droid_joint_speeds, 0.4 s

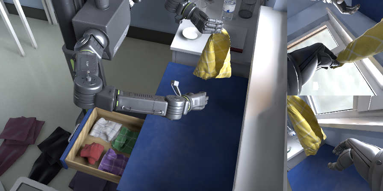R joints -55 117 45 89 164 -46 -13, 542 -252 350, -23 73 -65, 95 31 0, 34, tips 12 16 104, 17 63 105, 4 63 105, -11 63 102, -23 65 91. L joints 117 14 -88 98 45 -68 0, 574 -74 543, 90 30 -31, -31 95 0, 0, tips 12 -36 106, 17 -43 106, 2 -40 107, -10 -38 102, -23 -40 91. Torso joints 566. Base. Camera 606 -992 1217, -23 60 -77, 95 32 -3

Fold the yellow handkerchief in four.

[0.00, 0.00, 0.00, 0.00, 0.00, 0.00, 0.00, 0.57, 0.000, 0.000, 0.000, 0.000, 0.000, 0.000, 0.000, 0.000, 0.000, 0.000, 0.000, 0.000, 0.000, 0.000, 0.000, 0.30, -0.34, -0.36, -0.36, 0.18, -0.29, 0.38, 1.00, 0.000, 0.000, 0.000, 0.000, 0.000, 0.000, 0.000, 0.000, 0.000, 0.000, 0.000, 0.000, 0.000, 0.000, 0.000, -0.001, 0.000, 0.000, 0.000]
